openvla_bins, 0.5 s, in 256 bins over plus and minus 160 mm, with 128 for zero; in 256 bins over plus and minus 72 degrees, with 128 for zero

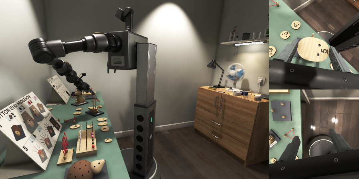R -269 -205 1620, -15 89 43, 85 -10 51, 72. L -370 25 1154, 42 58 70, 79 15 -59, 74. Base. Camera 480, 2 -98 -22

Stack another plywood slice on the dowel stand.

128 128 128 128 128 128 167 134 129 153 128 128 128 148 128 128 128
